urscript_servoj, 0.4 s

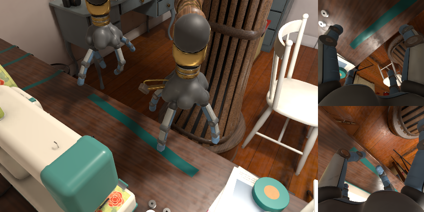R joints 65 43 -101 111 43 -98 -42, 548 -210 902, 0 0 -100, 0 100 0, 51, tips 0 -35 179, 141 0 160, 0 36 179, -141 0 160. L joints -63 43 87 98 -43 -98 59, 629 172 902, 0 0 -100, 0 -100 0, 195, tips 0 110 179, 110 0 179, 0 -110 179, -110 0 179. Torso joints 511. Camera 1047 382 1409, -59 -42 -69, -58 81 0
servoj([1.1278, 0.7560, -1.7616, 1.9425, 0.7473, -1.7122, -0.7356]) # right
rq_move(189) # right
set_thumb([0.000, -0.035, 0.179]) # right
set_index([0.141, 0.000, 0.160]) # right
set_middle([0.000, 0.036, 0.179]) # right
set_ring([-0.141, 0.000, 0.160]) # right
servoj([-1.0997, 0.7481, 1.5261, 1.7109, -0.7553, -1.7018, 1.0355]) # left
rq_move(0) # left
set_thumb([0.000, 0.110, 0.179]) # left
set_index([0.110, 0.000, 0.179]) # left
set_middle([0.000, -0.110, 0.179]) # left
set_ring([-0.110, 0.000, 0.179]) # left
set_torso([0.511])

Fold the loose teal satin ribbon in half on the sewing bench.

servoj([1.1147, 0.7573, -1.7449, 1.9191, 0.7522, -1.7054, -0.7412]) # right
rq_move(190) # right
set_index([0.140, 0.000, 0.160]) # right
set_middle([0.000, 0.035, 0.178]) # right
set_ring([-0.140, 0.000, 0.160]) # right
servoj([-1.0867, 0.7492, 1.5185, 1.7257, -0.7583, -1.7179, 1.0176]) # left
